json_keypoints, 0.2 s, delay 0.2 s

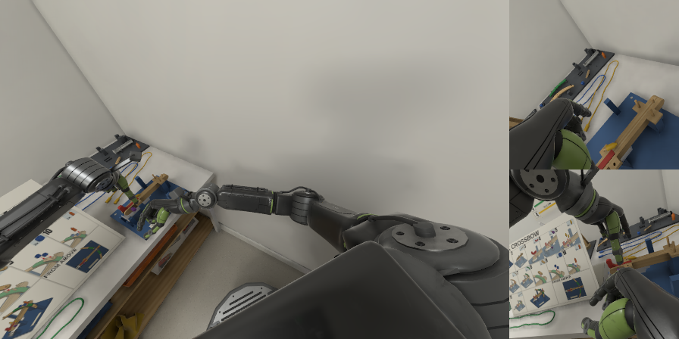R 414 192 114, -42 79 -44, 88 48 2, 10, tips 15 29 124, 15 64 126, 7 43 74, -10 40 66, -21 39 60. L 583 235 127, 1 -3 -100, -93 -36 0, 72, tips 15 12 123, 15 -106 124, 7 -44 74, -10 -40 66, -21 -39 60. Base. Head -24 49. Camera 95 -30 625, 60 -27 -75, -41 -91 0
{"right": {"points": [464.2, 97.4, 167.4, 400.8, 185.4, 113.9, 426.8, 199.5, 114.4], "thumb": [15.4, 29.2, 124.4], "index": [15.4, 64.2, 125.7], "middle": [6.7, 43.4, 74.0], "ring": [-10.2, 40.0, 66.1], "little": [-21.1, 38.7, 59.6]}, "left": {"points": [581.2, 238.9, 246.7, 540.1, 218.5, 126.6, 625.8, 251.6, 126.8], "thumb": [15.2, 12.2, 123.0], "index": [15.2, -106.0, 123.6], "middle": [6.5, -43.6, 74.4], "ring": [-9.6, -40.1, 66.4], "little": [-21.0, -39.1, 60.0]}, "base": [0.0, 0.0, 0.000], "head": [-0.421, 0.850]}

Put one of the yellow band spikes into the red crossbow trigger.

{"right": {"points": [464.2, 97.5, 167.4, 400.8, 185.5, 114.0, 426.7, 199.5, 114.5], "thumb": [15.4, 29.4, 124.4], "index": [15.3, 64.0, 125.7], "middle": [6.6, 43.4, 74.2], "ring": [-10.2, 39.9, 66.0], "little": [-21.4, 38.8, 59.0]}, "left": {"points": [585.5, 233.7, 249.5, 551.6, 222.3, 130.0, 615.7, 245.9, 129.1], "thumb": [15.3, -4.7, 124.5], "index": [15.1, -90.1, 125.2], "middle": [6.5, -43.6, 74.5], "ring": [-9.7, -40.0, 66.5], "little": [-20.7, -39.2, 60.1]}, "base": [0.0, 0.2, 0.000]}
